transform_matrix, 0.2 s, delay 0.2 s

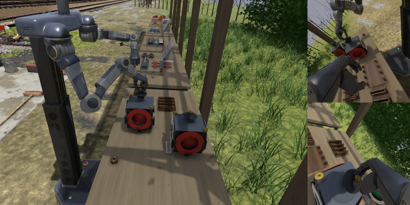R 459 3 287, 6 2 -100, 86 50 6, 13, tips 16 32 123, 24 60 125, 7 59 125, -10 43 56, -22 42 51. L 361 382 304, 0 0 -100, -19 98 0, 34, tips 15 -22 124, 24 -71 125, 7 -72 125, -10 -40 66, -22 -39 60. Base. Camera 553 -1158 841, 0 87 -48, 100 3 5
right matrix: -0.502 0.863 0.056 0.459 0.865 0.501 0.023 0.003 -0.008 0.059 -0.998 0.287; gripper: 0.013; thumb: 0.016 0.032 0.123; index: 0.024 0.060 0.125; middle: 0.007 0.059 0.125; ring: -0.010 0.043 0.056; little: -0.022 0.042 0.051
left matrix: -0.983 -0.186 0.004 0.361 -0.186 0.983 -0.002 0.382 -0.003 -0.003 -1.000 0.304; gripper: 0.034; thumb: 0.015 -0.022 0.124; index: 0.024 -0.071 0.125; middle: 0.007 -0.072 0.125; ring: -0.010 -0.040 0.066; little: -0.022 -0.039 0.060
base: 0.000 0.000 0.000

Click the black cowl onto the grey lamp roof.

right matrix: -0.502 0.862 0.063 0.460 0.864 0.503 0.013 0.004 -0.021 0.061 -0.998 0.283; gripper: 0.000; thumb: 0.019 0.063 0.109; index: 0.021 0.043 0.119; middle: 0.005 0.045 0.118; ring: -0.011 0.043 0.056; little: -0.021 0.041 0.051
left matrix: -0.983 -0.186 0.003 0.362 -0.186 0.983 -0.003 0.382 -0.003 -0.003 -1.000 0.304; thumb: 0.015 -0.022 0.125; little: -0.021 -0.039 0.059
